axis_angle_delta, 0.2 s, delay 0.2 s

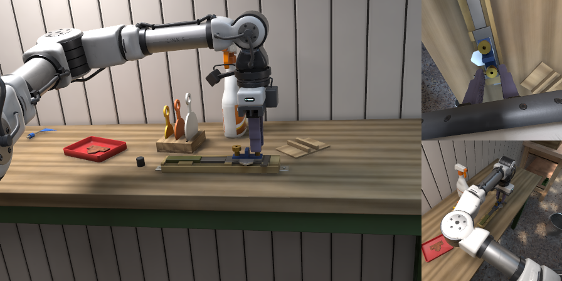R 734 152 58, 0 0 -100, 58 82 0, 26. Base. Camera 342 -650 401, 32 88 -35, 92 -37 -9

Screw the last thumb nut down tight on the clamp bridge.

position: 0.0 0.0 0.0; rotation: 0.00 0.00 1.00 54.9; gripper: 2.5
base: 0.0 0.0 0.0
